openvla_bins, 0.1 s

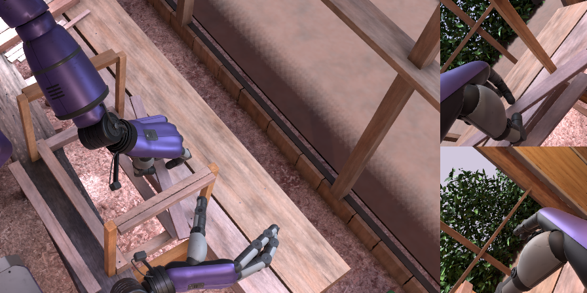R 42 188 1562, 39 -73 56, 92 37 -15, 168, tips 26 -19 216, 37 182 218, 7 183 219, -22 184 213, -49 181 180. L -179 65 1797, -10 41 91, -94 27 -22, 14, tips 30 -53 195, 30 -109 197, 11 -79 109, -17 -75 98, -39 -73 89. Camera 1644, 13 -55 -83

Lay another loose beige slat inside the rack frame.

128 128 128 128 128 128 255 128 128 128 128 128 128 128 128 128 128 128 128 128 128 128 119 136 122 129 122 121 0 128 128 128 128 128 128 128 128 128 128 128 128 128 128 128
